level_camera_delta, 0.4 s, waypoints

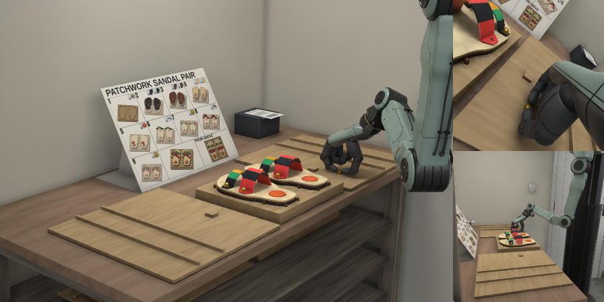R 334 664 1954, -3 100 2, -78 -3 63, 4, tips 22 39 128, 24 73 130, 8 53 89, -13 48 79. Base. Camera 673, 0 29 96, 100 -1 0

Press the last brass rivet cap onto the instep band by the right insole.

R500500500500500500496t500504500i501492500m500500500r500500500 B500500500
